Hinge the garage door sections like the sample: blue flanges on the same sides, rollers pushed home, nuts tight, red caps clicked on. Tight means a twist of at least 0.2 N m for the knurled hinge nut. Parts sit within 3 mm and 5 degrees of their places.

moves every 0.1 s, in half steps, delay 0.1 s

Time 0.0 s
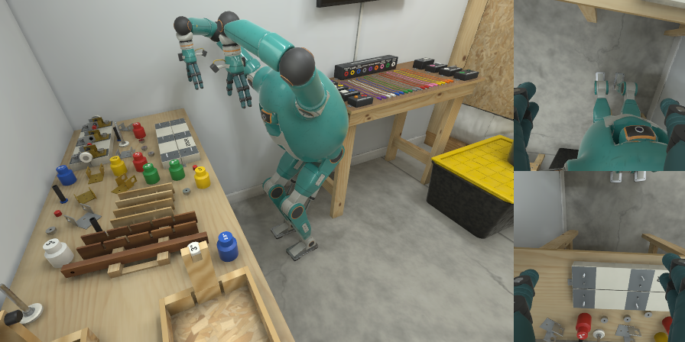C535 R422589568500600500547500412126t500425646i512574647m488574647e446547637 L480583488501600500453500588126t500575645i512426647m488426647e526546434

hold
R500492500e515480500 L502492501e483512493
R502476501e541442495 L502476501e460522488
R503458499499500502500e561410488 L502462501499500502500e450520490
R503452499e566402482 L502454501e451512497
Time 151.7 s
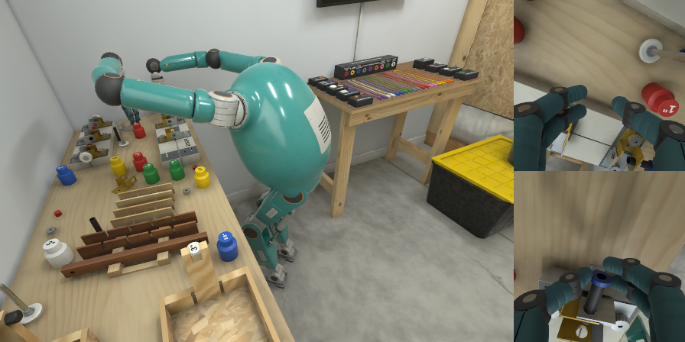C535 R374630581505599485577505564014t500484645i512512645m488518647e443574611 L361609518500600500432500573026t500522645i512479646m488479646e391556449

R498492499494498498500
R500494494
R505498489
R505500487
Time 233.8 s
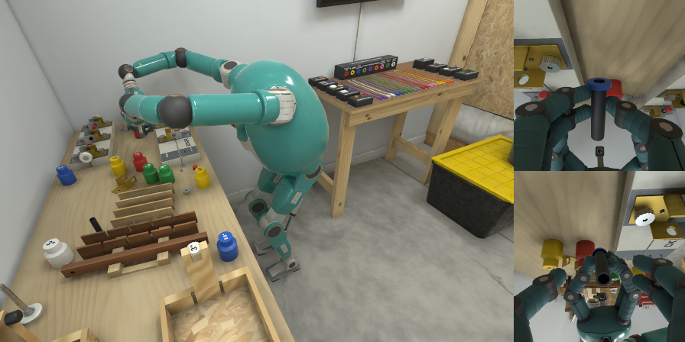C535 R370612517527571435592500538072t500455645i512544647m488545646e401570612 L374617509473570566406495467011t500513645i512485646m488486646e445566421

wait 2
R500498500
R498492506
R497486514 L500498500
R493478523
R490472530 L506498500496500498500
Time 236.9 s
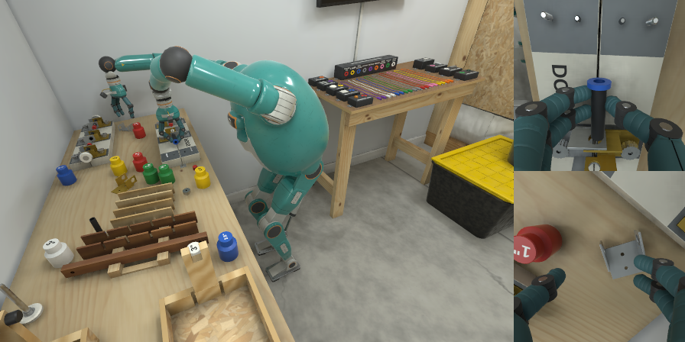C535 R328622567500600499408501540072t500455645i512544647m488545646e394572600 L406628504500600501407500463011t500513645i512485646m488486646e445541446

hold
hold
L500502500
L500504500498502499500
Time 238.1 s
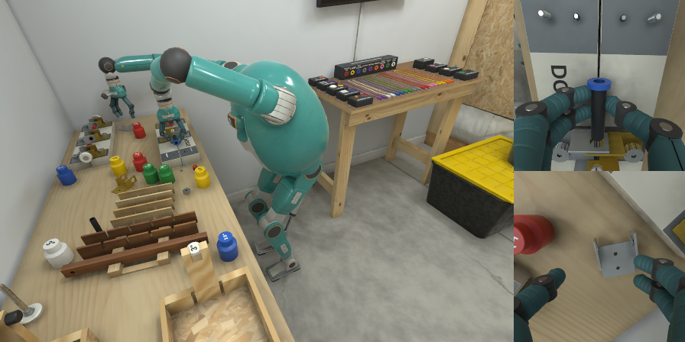C535 R328622567500600499408500539072t500455645i512544647m488545646e394572600 L406630505500600500406500465011t500513645i512485646m488486646e444542448

L496500509
L496500509
L496500509
L496500509
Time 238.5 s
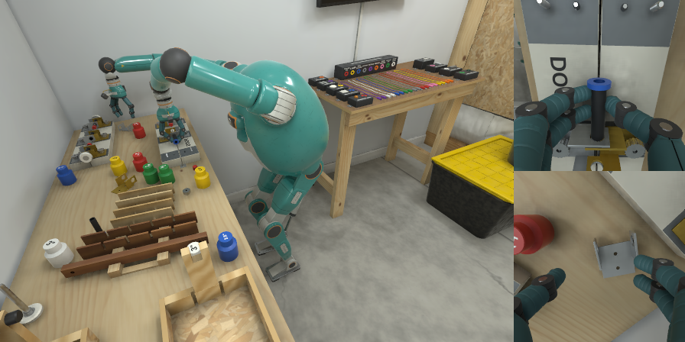C535 R328622567500600499408500539072t500455645i512544647m488545646e394572600 L405630508500600500406500465011t500513645i512485646m488486646e443543450

L496500509
L496500509
L496500509
L496500509
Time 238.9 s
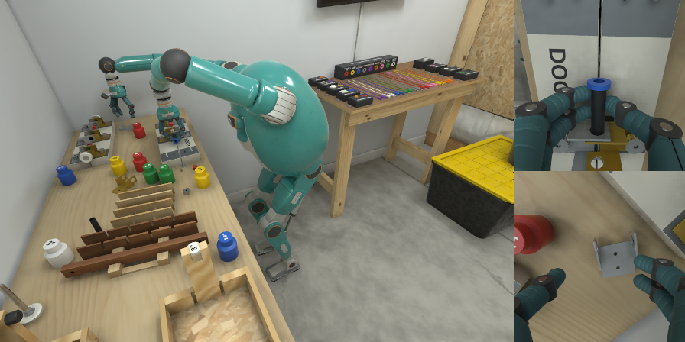C535 R328622567500600499408500539072t500455645i512544647m488545646e394572600 L404630509500600500406500465011t500513645i512485646m488486646e443544451

L496500509
L496498509
L497498507
hold
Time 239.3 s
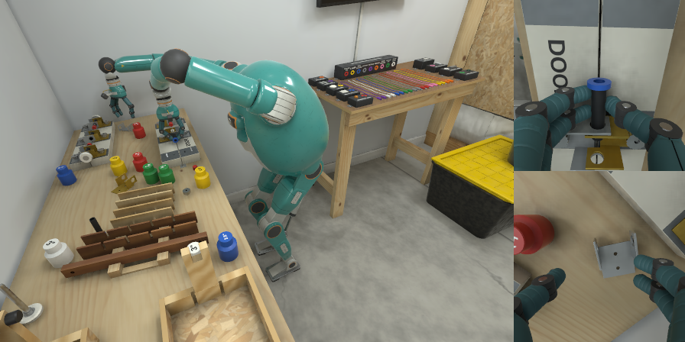C535 R328622567500600499408500539072t500455645i512544647m488545646e394572600 L404629512500600500406500465011t500513645i512485646m488486646e442544453

L499500502
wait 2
Lt500494498i500505498m500505498
L500502500t500501500i500501500m500501500
Lt500502500i500498500m500498500
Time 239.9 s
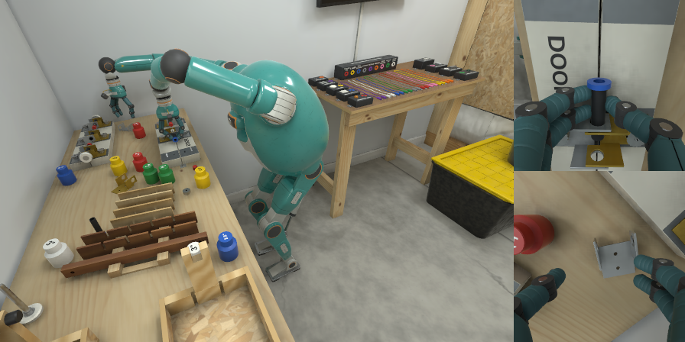C535 R328622567500600499408500539072t500455645i512544647m488545646e394572600 L404629512500600500406500465011t500514646i512485646m488486646e442544453

Lt500502500i500497500m500497500
Lt500503500i500496500m500496500
Lt500508500i500492500m500492500
Lt500509500
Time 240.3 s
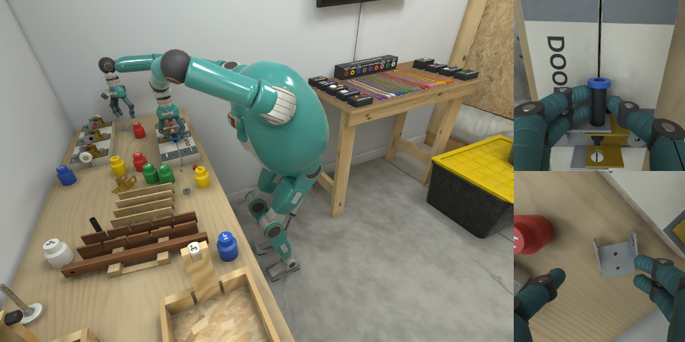C535 R328622567500600499408500539072t500455645i512544647m488545646e394572600 L404630512500600500406500465020t500518646i512481646m488482647e442544453

Li500495500
hold
hold
hold
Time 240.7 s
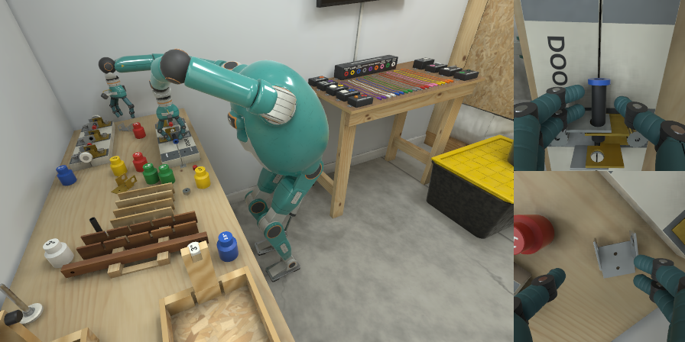C535 R328622567500600499408500539072t500455645i512544647m488545646e394572600 L404630512500600500406500465032t500525646i512476646m488476647e442544453

hold
L502502494502504501500
L505504487506514502500e507492477
L508506482507522505500e507496468
L507506479507524505500e507500462
L507508477507526503500
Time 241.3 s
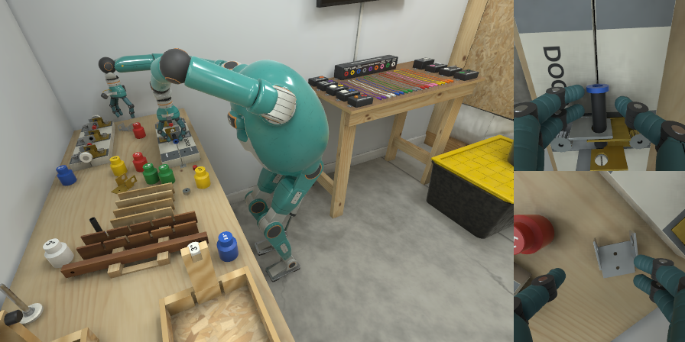C535 R328622567500600499408500539072t500455645i512544647m488545646e394572600 L405631509498600504403499476032t500525646i512476646m488476647e443544447

L507506479507526503500
L505504483507520505500
hold
hold
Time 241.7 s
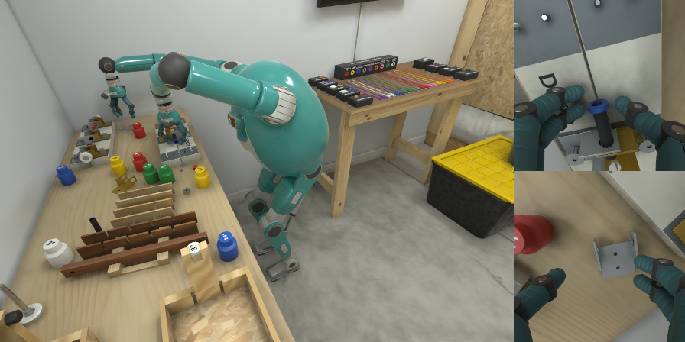C535 R328622566500600499408500539072t500455645i512544647m488545646e394572600 L406632505496599510400497492032t500525646i512476646m488476647e444545440

hold
hold
Lt500495500i500504500m500504500
L499500497t500488500i500511500m500511500
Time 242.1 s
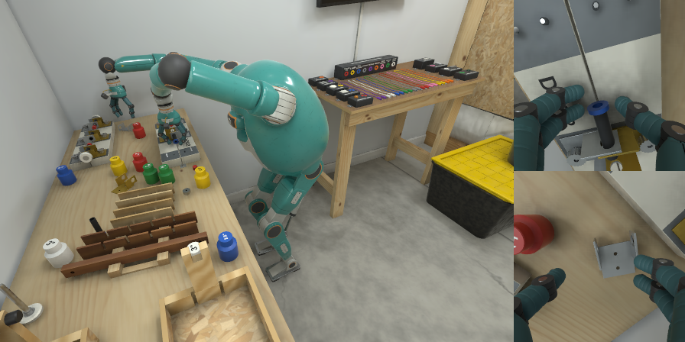C535 R328622567500600499408500539072t500455645i512544647m488545646e394572600 L406632505496599510400497492031t500525646i512477646m488477647e444545440

Lt500496499i500502500m500503500
Lt500497500i500502500m500502500
Lt500499500i500502500m500501500
Lt500494499i500504499m500505499
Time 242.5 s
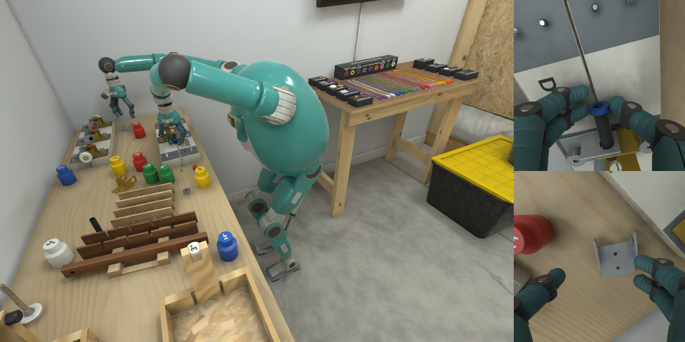C535 R328622567500600499408500539072t500455645i512544647m488545646e394572600 L406632505496599510400497492020t500518646i512482647m488481647e444545440

Lt500491497i500506498m500507498
hold
Lt500494498m500507498
Li500502500m500508498
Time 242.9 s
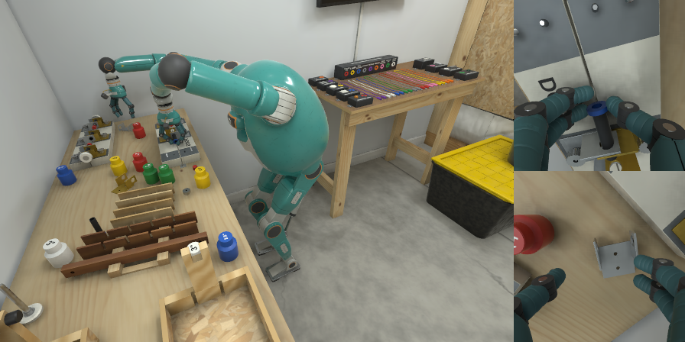C535 R328622567500600499408500539072t500455645i512544647m488545646e394572600 L406632505496599510400497492014t500515645i512487645m488481647e444545440

hold
hold
L500496500503500499500
L500492500506500500500
L500490500507500503500
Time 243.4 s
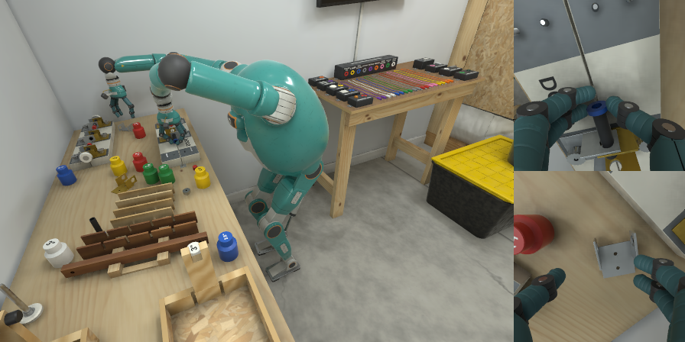C535 R328622567500600499408500539072t500455645i512544647m488545646e394572600 L406631505496599512400497492014t500515645i512488645m488481647e445545439

L500490500507502503500
L500492500507502503500
L499494502507500503500
L497496507
